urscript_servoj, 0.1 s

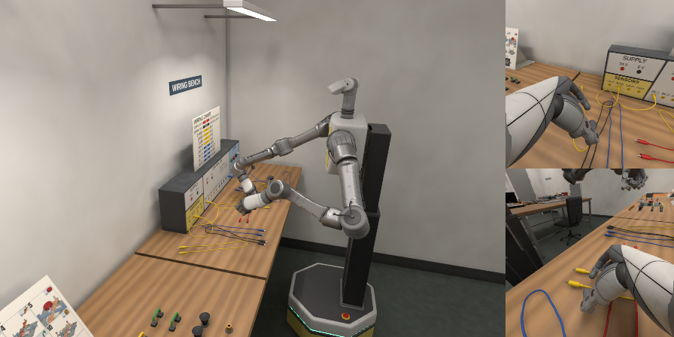R joints 54 20 -60 67 107 -88 -45, 502 -11 36, -58 -17 -80, -27 96 0, 12, tips 16 31 122, 18 71 124, 7 47 80, -11 44 71. L joints -19 58 -4 136 23 -53 91, 482 396 184, 35 -49 -80, -82 -58 0, 12, tips 16 -30 122, 18 -71 123, 6 -47 80, -11 -43 71. Torso joints 804. Base. Camera 133 1687 932, 22 -90 -37, -97 -25 2
servoj([0.9420, 0.3448, -1.0421, 1.1747, 1.8628, -1.5362, -0.7867]) # right
rq_move(225) # right
set_thumb([0.016, 0.031, 0.122]) # right
set_index([0.018, 0.071, 0.124]) # right
set_middle([0.007, 0.047, 0.080]) # right
set_ring([-0.011, 0.044, 0.071]) # right
servoj([-0.3388, 1.0098, -0.0698, 2.3780, 0.3930, -0.9282, 1.5883]) # left
rq_move(225) # left
set_thumb([0.016, -0.030, 0.122]) # left
set_index([0.018, -0.071, 0.123]) # left
set_middle([0.006, -0.047, 0.080]) # left
set_ring([-0.011, -0.043, 0.071]) # left
set_torso([0.804])
set_base([0.000, 0.000, 0.0000])

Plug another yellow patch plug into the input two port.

servoj([0.9375, 0.3508, -1.0423, 1.1886, 1.8619, -1.5337, -0.7807]) # right
rq_move(224) # right
set_thumb([0.016, 0.030, 0.122]) # right
set_middle([0.006, 0.047, 0.080]) # right
rq_move(224) # left
set_middle([0.006, -0.047, 0.079]) # left
set_base([0.000, 0.000, 0.0003])
